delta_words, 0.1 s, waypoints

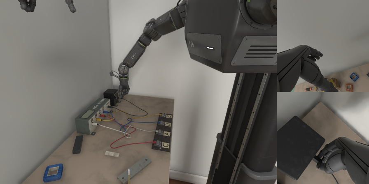R -116 436 980, -19 84 -51, 20 54 82, 5, tips 11 30 104, 20 49 105, 5 46 105, -8 36 47, -18 35 43. L -212 -44 432, 0 100 0, 100 0 9, 81, tips 13 10 103, 18 -89 104, 3 -90 105, -11 -90 102, -24 -88 86. Base. Camera 487, 0 37 93, 100 -1 0

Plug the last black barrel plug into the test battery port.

R left 8 up 1 near 2 tipaway 0 close 5t505528487i497485494m499487493r500499501l500499501 L left 1 down 1 tipaway 0 B500500501
